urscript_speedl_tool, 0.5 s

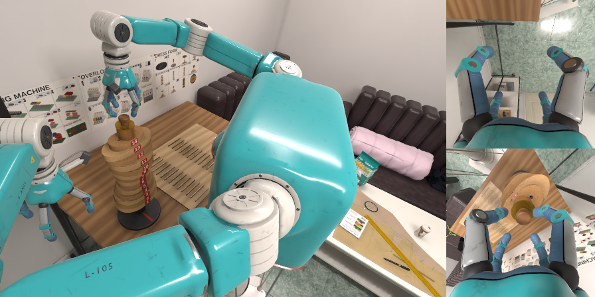R -234 397 596, 0 100 -1, -85 1 53, 56, tips 0 -35 123, 35 0 123, 0 35 123, -34 0 123. L -301 501 311, -2 100 1, 98 1 21, 107, tips 0 60 123, 60 0 123, 0 -60 123, -61 0 123. Base. Camera 917, 9 65 76, 99 -13 0

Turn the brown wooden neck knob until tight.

speedl(in_tool([-0.170, -0.100, -0.028, 0.00, 0.00, 0.00]), a=5) # right
rq_move(135) # right
set_thumb([0.000, 0.000, 0.000]) # right
set_index([0.000, 0.000, 0.000]) # right
set_middle([0.000, -0.002, 0.000]) # right
set_ring([0.000, 0.000, 0.000]) # right
speedl(in_tool([0.000, 0.000, 0.000, 0.00, 0.00, 0.00]), a=5) # left
rq_move(39) # left
set_thumb([0.000, 0.000, 0.000]) # left
set_index([0.000, 0.000, 0.000]) # left
set_middle([0.000, 0.000, 0.000]) # left
set_ring([0.000, 0.000, 0.000]) # left
set_base([0.000, 0.000, 0.000])
